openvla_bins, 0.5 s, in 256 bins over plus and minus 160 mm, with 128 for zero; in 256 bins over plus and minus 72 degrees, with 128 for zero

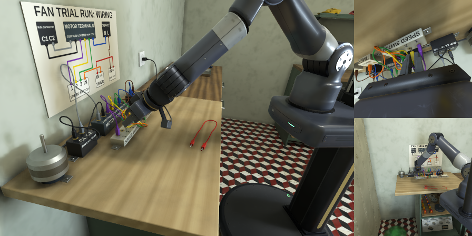R -161 13 662, -67 49 55, -40 38 -83, 10. Base. Camera 388, 6 -89 -44

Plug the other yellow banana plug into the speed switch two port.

121 131 136 128 128 128 1 128 128 128
